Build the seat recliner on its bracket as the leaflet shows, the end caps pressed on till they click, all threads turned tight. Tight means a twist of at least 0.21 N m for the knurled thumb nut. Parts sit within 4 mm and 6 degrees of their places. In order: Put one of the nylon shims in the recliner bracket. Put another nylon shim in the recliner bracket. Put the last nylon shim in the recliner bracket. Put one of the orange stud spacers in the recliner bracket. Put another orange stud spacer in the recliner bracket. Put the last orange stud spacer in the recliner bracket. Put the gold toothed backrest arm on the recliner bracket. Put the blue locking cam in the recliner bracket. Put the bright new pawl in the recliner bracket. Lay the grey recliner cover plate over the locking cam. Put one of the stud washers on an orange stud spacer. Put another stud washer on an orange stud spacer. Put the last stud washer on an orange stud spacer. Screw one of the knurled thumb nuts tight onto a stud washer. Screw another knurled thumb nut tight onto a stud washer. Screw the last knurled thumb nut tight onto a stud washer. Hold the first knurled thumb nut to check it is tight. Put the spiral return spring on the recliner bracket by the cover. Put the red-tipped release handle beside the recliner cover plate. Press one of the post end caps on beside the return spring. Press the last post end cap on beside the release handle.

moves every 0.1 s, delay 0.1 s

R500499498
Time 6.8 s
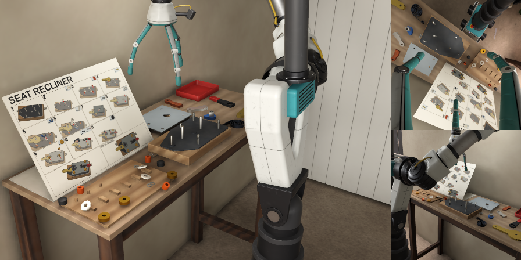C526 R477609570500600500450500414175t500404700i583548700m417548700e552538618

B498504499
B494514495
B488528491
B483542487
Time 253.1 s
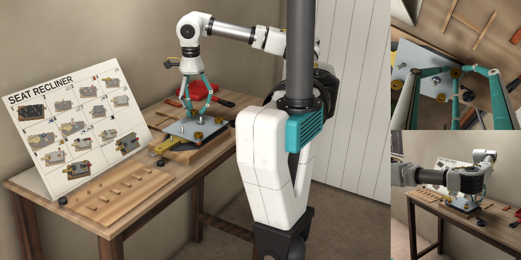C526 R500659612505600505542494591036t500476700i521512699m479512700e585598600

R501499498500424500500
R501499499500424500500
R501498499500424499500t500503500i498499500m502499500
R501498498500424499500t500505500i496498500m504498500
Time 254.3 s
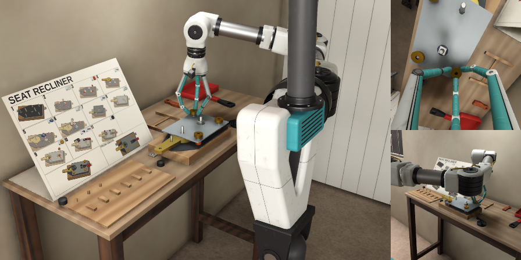C526 R500659612499600506436495577023t500483698i516509698m486508698e589598600

R498498498501576501500e491499502
R498498499501576501500
R498498500500576500500
R499498500500576500500
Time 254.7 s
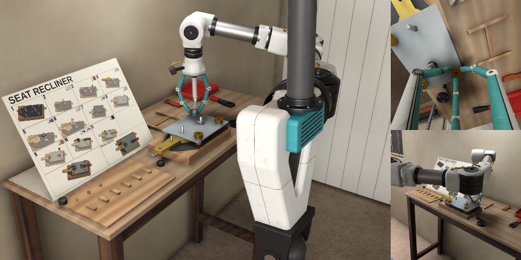C526 R500659612503600505514494599022t500483698i516509698m485508698e585598601

R499498500501576500500
R499498500501576500500e496499500
R500498500501576500500
R500498501501576501500
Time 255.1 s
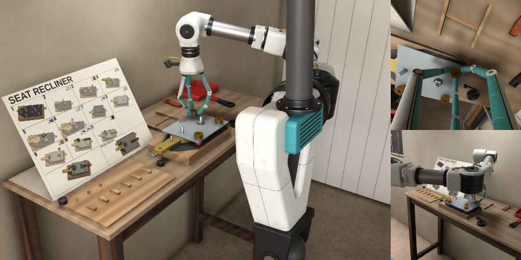C526 R500659612506600501582494556022t500483698i516510698m485508698e583598601

R501498501501576500500
R501498501501576500500
R502498501500576500500
R502498500500576501500e509501499
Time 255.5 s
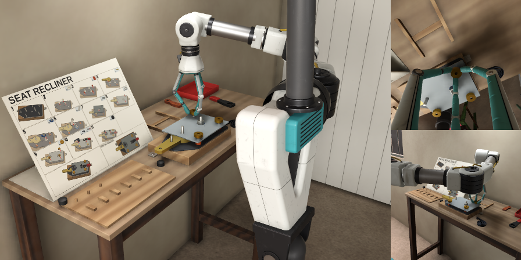C526 R500659612505600497597494477022t500483698i516510698m485508698e584599601

R502498500500576500500
R502498500501576500500
R503498499500576500500m524489490
R503498499500576500500
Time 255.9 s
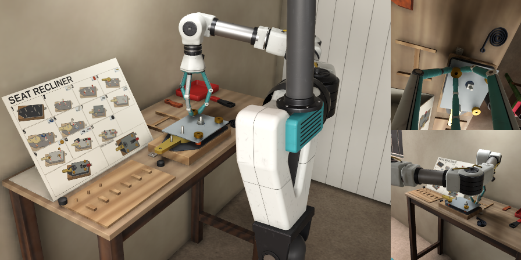C526 R500659612501600494548495413022t500483698i516510698m485508698e586599600

R503498498500577500500e513499498
R502498498500576500500
R502498497500576500500
R502498497500576500500
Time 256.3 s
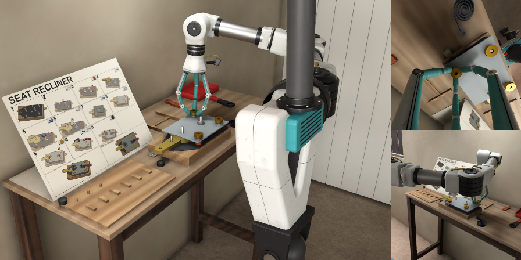C526 R500659612496600496467495406022t500483698i516509698m486508698e590599600

R502498497500576500500
R501498497500576500500
R501498496500572501500
R501498497500553501500e501498500
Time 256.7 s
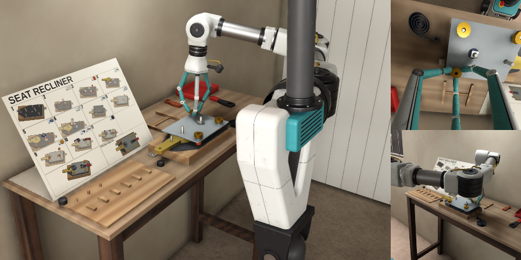C526 R500659612494600500408495461022t500483698i516509698m486508698e591599599

R500498497
R500498497500513500500
hold
hold
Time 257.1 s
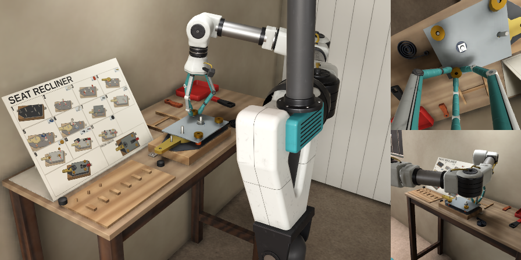C526 R500659612494600502400494496022t500483698i516509698m486508698e592599599

hold
R500498497500499500500t500513496i481489493m518492493
R500498498500494500500t500504499i494496498m506497498
R500498498500474500500t500499500i501500500m499500500
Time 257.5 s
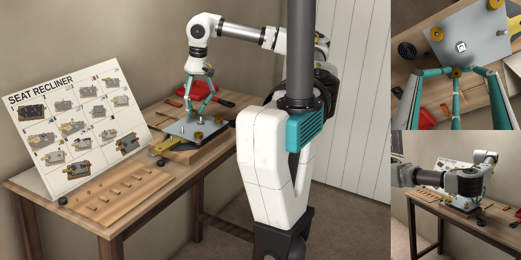C526 R500659612494600502400494495023t500482698i516510699m485508699e592599599

R500498498500453500500t500499500i501501500m499501500
R500498499500436500500t500499500i502500500m500502500
R500499499500428500500t500498500i502501500m500502500
R500499499500425499500i502501500m500501500e494500501
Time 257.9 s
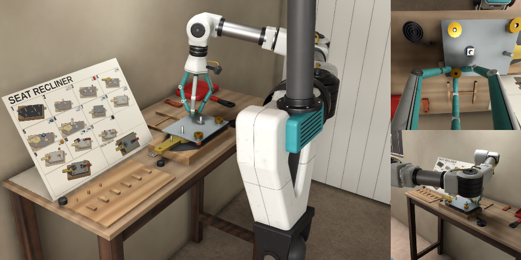C526 R500659612494600499420494441028t500480699i518511699m483510699e591599600

R499499499500425500500t500498500i501500500
R499498499500424500500t500500499
R500499499500424500500
R500499499501424500500t500499500i501500500m498501500
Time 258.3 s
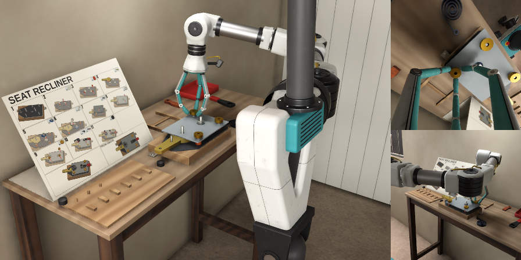C526 R500659612498600495489494401030t500479698i519511699m482510699e589599600

R499499499500424500500t500498501i501501500e491499501
R499498499500424500500m498501500
R499498498500424500500t500499501
R500499498500424500500m499501500
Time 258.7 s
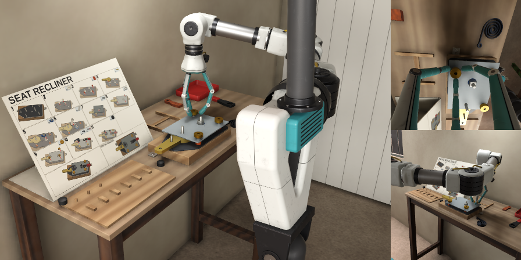C526 R500659612502600494567494426034t500476699i520512699m480511699e585599600

R500499498500425500500t500499500
R500498498500425500500
R499498498500424500500e498497500
R500498497500424500500
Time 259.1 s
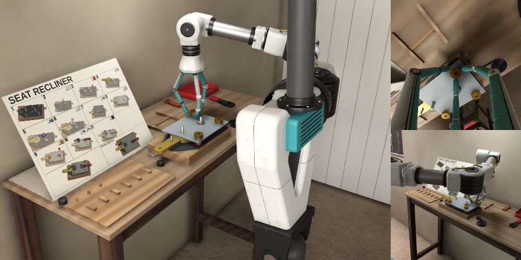C526 R500659612506600498600494499035t500476699i520512699m479512699e583599601

R500498497500424500500i501500501
R501499497500424500500
R501499498500424500500
R501499498500424500500
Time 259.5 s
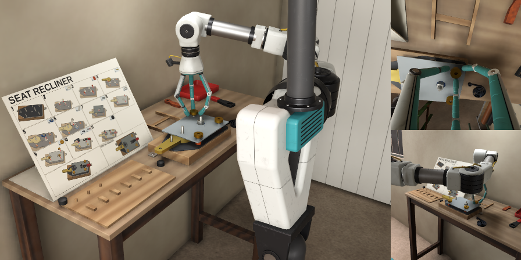C526 R500659612505600503568494573036t500476699i521512700m479512699e584598601

R501499498500424500500
R501498498500425500500e510498499
R501498498500425499500
R501498499500425500500
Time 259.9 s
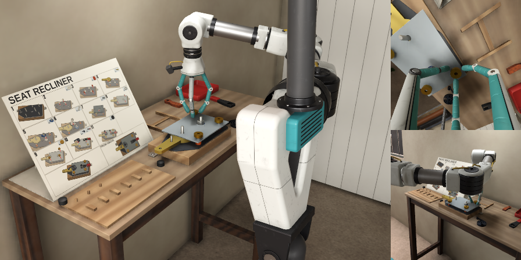C526 R500659612502600506491494599036t500476699i521512700m479512699e587598600

R501499499500424500500t500502501i497498500m501499501
R501498499500424500500t500504501i495497500m503498501
R501498499500428500500t500504500m504498500
R501499499501448500500t500503499i496498499m504498499
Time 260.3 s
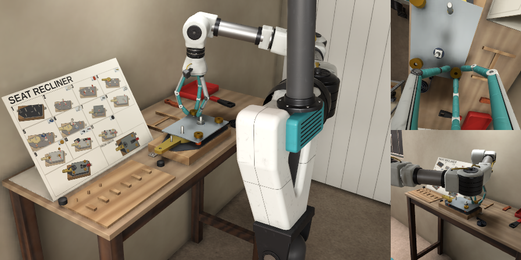C526 R500659612497600505421494561029t500479700i517510700m482511700e590599600

R501499499500475500500t500510497i488493496m512493496
R500499498500512500500t500516495i480488492m520489493e500498500
R500498498500542500500t500514496i482488493m517490494
R499498498500562500500m515490494
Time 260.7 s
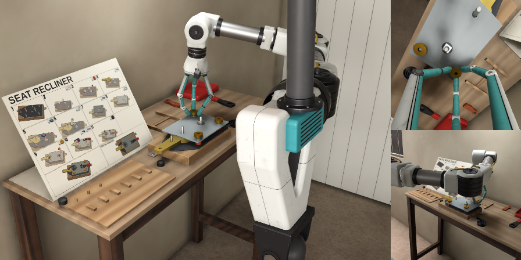C526 R500659612497600505418494557023t500482699i515510699m486510699e590598600

R499498498501571500500t500511497i484490494m512491495
R499498498501575500500t500510497i486491495m511491496
R499498498501576500500m510492496
R499498498500576501500t500509497i487492495e491499501
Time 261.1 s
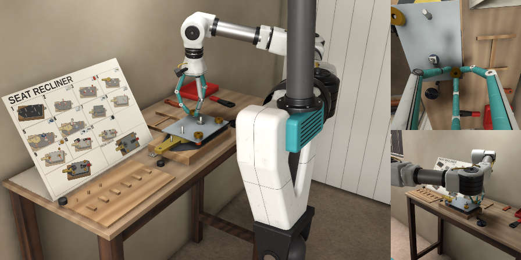C526 R500659612502600506483494598024t500481699i515510699m485509699e587599600

R499499499500576501500i488492495m510493496
R500498499501576501500
R500498499501576500500m511492496
R499498499501576500500t500511497i486491495m513491495
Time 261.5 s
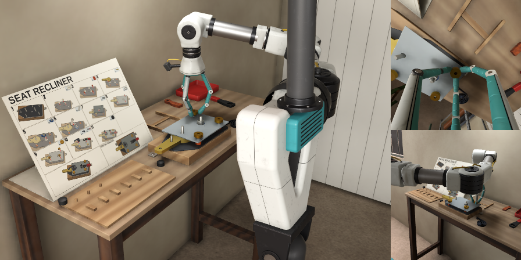C526 R500659612505600503562494579024t500481699i515509699m485509699e584598601

R500499499500576500500t500512497i485490495e498500500
R500498500500576500500
R500498500500576500500t500513496i483489493m515490494
R500499500501576500500t500511497i486491495m512491496
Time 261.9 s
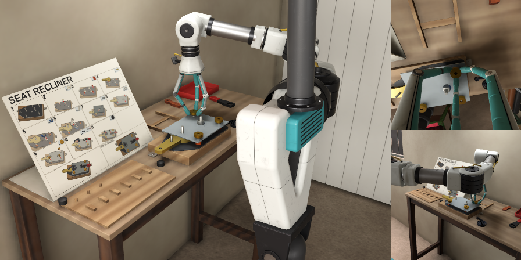C526 R500659612506600498600494507023t500482699i515510699m485509699e583598601

R501499500501576500500t500509497i488491495m511492496
R501498499501576500500t500510497m512492495
R501498499500576501500t500508498i490492496m510493496
R501499499500576501500t500509498i489492496e511500499
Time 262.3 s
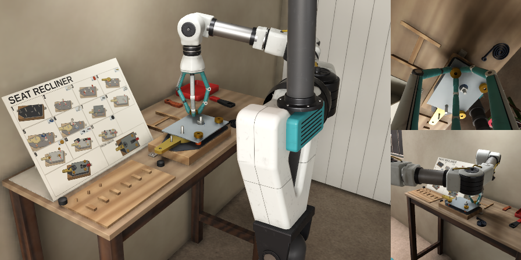C526 R500659612503600495572494431024t500481699i515510699m485509699e585600600

R501499499500576500500t500510497i487491495m512491495
R501499499500576500500t500512497i485490494m513490495
R501498499500576500500
R502498499500576500500t500508498i490492496m508493497
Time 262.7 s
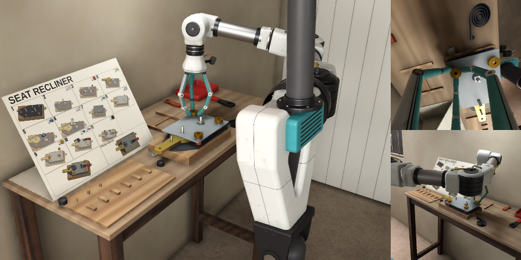C526 R500659612498600495497495400023t500482699i515510699m485509699e588599600

R502499498500576500500t500507498i491493496
R501499498500576500500e508499499
R501499498500576500500i490492496
R501499498500576500500t500509497i488491495m511491495
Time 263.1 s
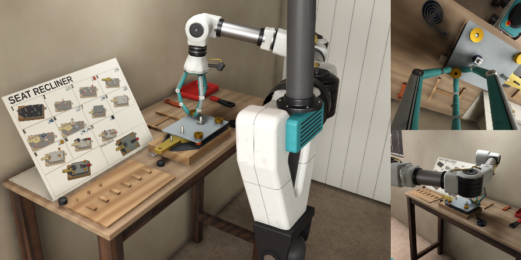C526 R500659612495600498424495435024t500481699i515510699m485509699e591599600

R501499498500572501500t500511497i486490495m513490495
R501498498500552500500t500510497i488491495m511491496
R501498498500530500500
Rt500508498i489491496m509492497
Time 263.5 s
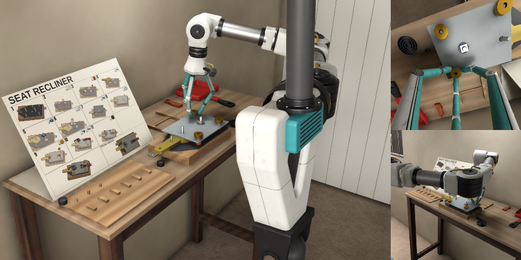C526 R500659612495600502400495492024t500482699i516510699m485509699e591599599

Rt500510497i487490495m511491495
Rt500511496i485490494m513490494
Rt500512496i484489494m514489494
Rt500509497i488491495m510492496
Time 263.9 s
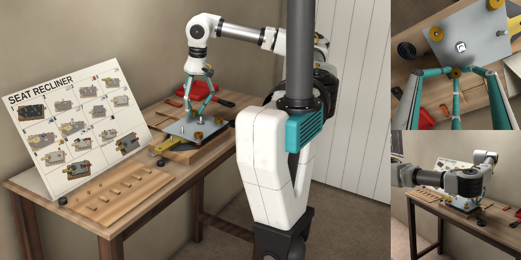C526 R500659612495600502400495496023t500482698i515510699m485509699e591599599

R501498498500499500500t500503500i496497499m503497499
R501498498500495500500t500499500i501500500m499500500
R501498498500475500500t500498500i501500500m499501500
R500499499500453500500t500498500i502500500m499501500e500498500
R500499499500436500500t500497500i502500500m499501500
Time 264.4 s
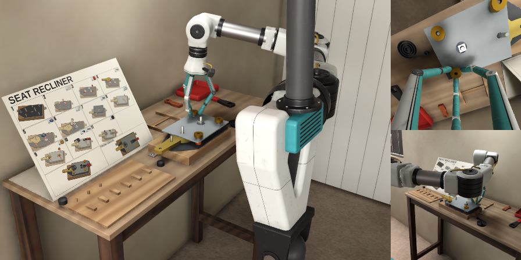C526 R500659612495600501402495483028t500480699i517511700m483511699e592599599

R500498500500429500500i503501500m498501500
R500498500500426500500m497501500
R499498499500425500500m498501500
R499499499500424500500t500499500
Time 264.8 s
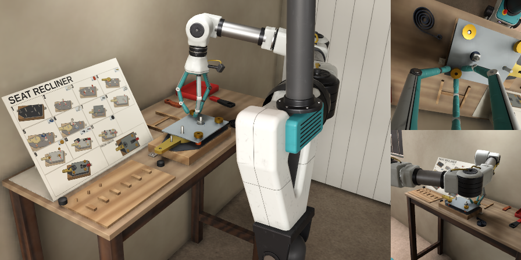C526 R500659612495600497441495419033t500477699i520512700m481512699e590599600

R499499499500424500500i501500500m499500500
R500499499500424500500e491497501
R499498499500424500500t500499501
R499498498500424500500
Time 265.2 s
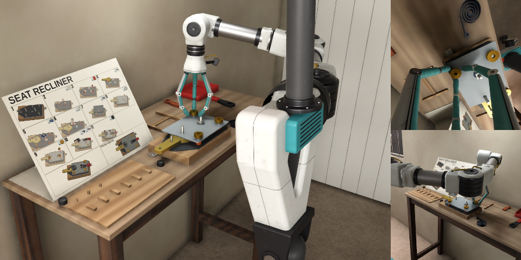C526 R500659612499600494520494402035t500476699i521512700m480512699e587599600

R499499497500424500500
R499499498500425500500
R500499498500425500500
R500498498500424500500
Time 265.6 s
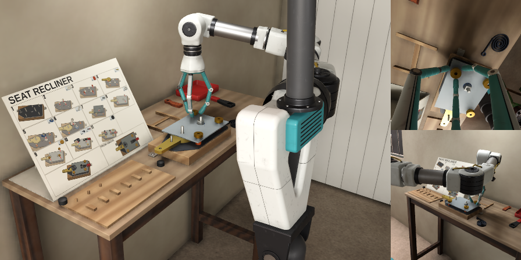C526 R500659612504600495586494449036t500476700i521512700m479512699e584599601

R500499498500424500500
R500498498500424500500e500497500
R500498497500424500500
R501498497500424500500
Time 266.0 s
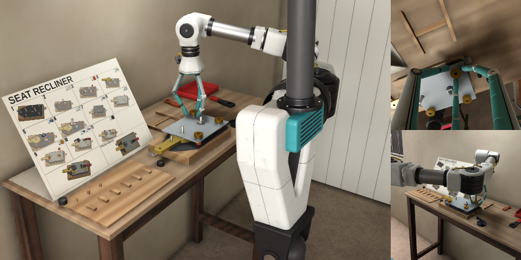C526 R500659612506600500595494530036t500476700i521512700m479512699e583598601

R501499498500425500500
R501498498500425500500
R501498498500425500500
R501498498500424500500
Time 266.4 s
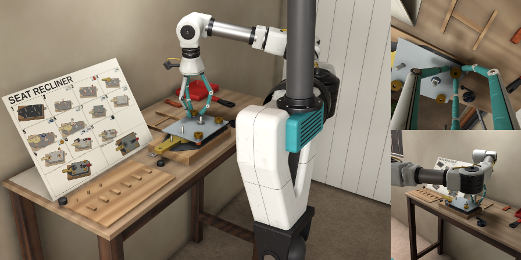C526 R500659612504600504543494590036t500476700i521512700m479512699e585599600

R501499498500424499500e510498499
R501499498500424499500
R501499498500424500500t500504500i497498500m502499500
R501498499500424500500t500506500i495497500m504498500
